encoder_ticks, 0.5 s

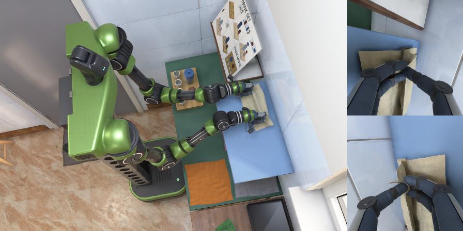R joints -16 9 106 -30 -32 -151, 701 -94 392, 73 4 -68, -68 1 -73, 0, tips 0 -4 141, 12 7 144, -12 7 144. L joints -24 10 105 -51 -42 -138, 684 74 391, 72 11 -68, 68 6 73, 0, tips 0 4 141, 12 -5 144, -12 -5 144. Torso joints 758. Base. Camera 350 -612 1825, -6 40 -91, 98 -16 -13
1861,2155,3259,1709,1683,325,0,0,-4,141,12,7,144,-12,7,144,1774,2166,3247,1469,1573,482,0,0,4,141,12,-5,144,-12,-5,144,758,0,0,2048

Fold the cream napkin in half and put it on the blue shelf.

1858,2132,3271,1719,1687,299,0,0,11,132,12,-6,137,-12,-6,138,1761,2140,3261,1443,1557,529,0,0,-12,132,12,8,137,-12,9,138,758,0,0,2048
